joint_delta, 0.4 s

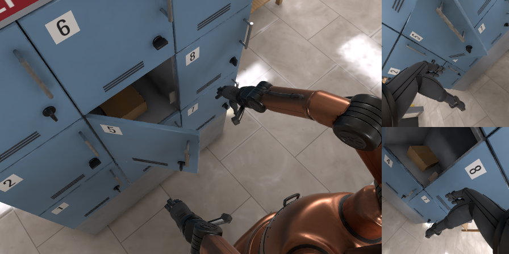R joints -44 48 -42 101 6 8 9, 571 -61 1060, 0 0 -100, 100 0 0, 81, tips 13 -10 103, 18 89 104, 3 90 105, -11 90 102. L joints 24 3 1 139 16 -4 -46, 379 292 1068, 0 0 -100, -100 0 0, 81, tips 13 10 103, 18 -89 104, 3 -89 105, -11 -90 102. Torso joints 206. Camera 237 374 2059, 32 -26 -91, -64 -77 -1

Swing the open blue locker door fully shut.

R497496498499495505504500 L478495482497552507451500 T457
